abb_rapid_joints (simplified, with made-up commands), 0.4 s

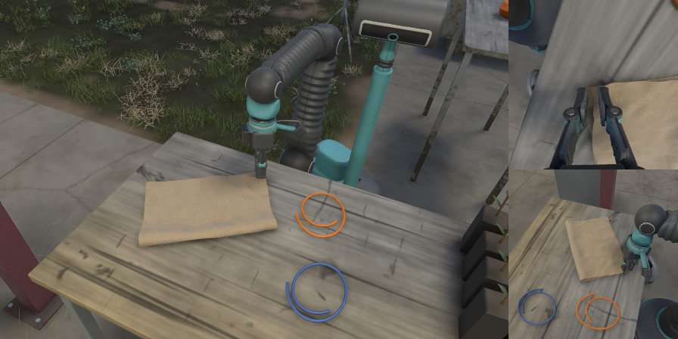R joints -21 -18 108 3 85 55, 346 124 24, 5 8 -100, 55 83 9, 14. Torso joints 155. Camera 823 641 662, -49 -56 -67, -77 64 3
MoveAbsJ [-21.2,-17.8,108.2,3.0,85.5,54.9], v10, fine, tool0;
g_MoveTo 13.6;
Set_torso [155.0];

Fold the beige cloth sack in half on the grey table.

MoveAbsJ [-21.3,-18.0,109.6,2.9,84.1,55.0], v20, fine, tool0;
g_MoveTo 10.4;
